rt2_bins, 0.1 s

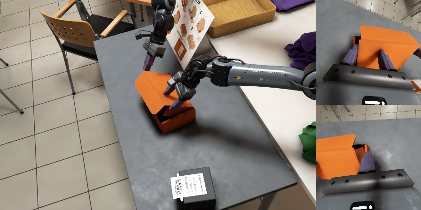R 495 -348 146, 56 9 -82, 0 -100 -10, 0. L 512 -129 152, 50 -30 -81, -24 -95 21, 60. Base. Camera 836 515 1052, -24 -57 -79, -85 51 -11

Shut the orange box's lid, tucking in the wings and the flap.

0 130 128 127 132 122 141 255 128 128 128 128 128 128 93 128 128 128
